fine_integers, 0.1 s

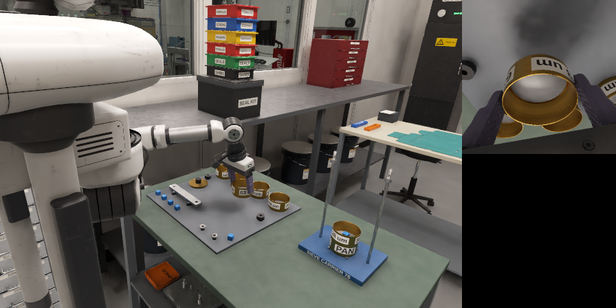R 766 107 935, 25 -2 -97, 8 100 0, 76. Base. Camera 8 -515 1440, 69 62 -37, 68 -73 4
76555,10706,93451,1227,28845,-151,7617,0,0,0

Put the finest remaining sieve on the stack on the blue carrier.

75744,6991,94614,1244,28847,-154,6755,-3,-4,-1
